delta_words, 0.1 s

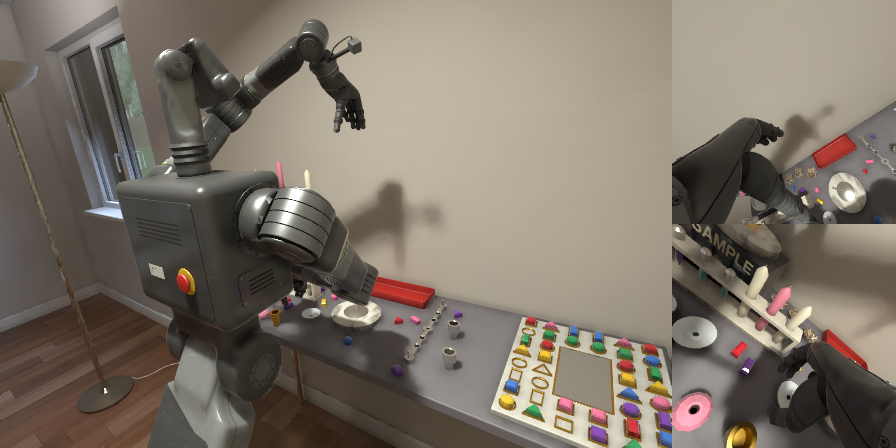R -192 541 998, 0 100 -1, 58 0 82, 48, tips 15 15 124, 24 78 126, 7 78 125, -10 41 66, -21 40 59. L 35 17 936, 0 100 0, -58 0 -81, 96, tips 15 12 123, 21 -106 124, 4 -106 125, -13 -107 122, -28 -104 102. Base. Camera 608, -3 29 96, 100 9 0

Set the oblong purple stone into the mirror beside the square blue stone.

R left 22 down 21 away 41 tipaway 0t500500500i500500500m500500500r500500499l500500499 L right 0 tipaway 0 B500500500
